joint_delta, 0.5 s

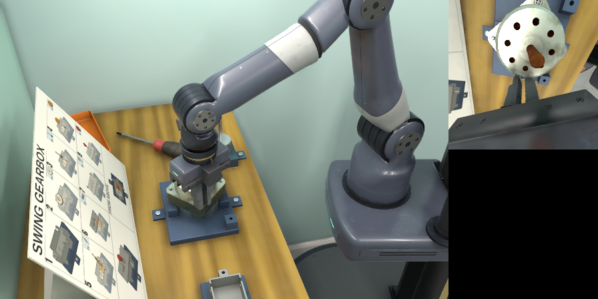R joints -24 29 82 0 69 73, 473 182 84, 0 -1 -100, -75 -66 0, 10. Torso joints 419. Base. Camera 417 885 791, 1 -77 -63, -100 0 -1

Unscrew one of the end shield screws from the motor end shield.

R499502498499501575515 B500500500
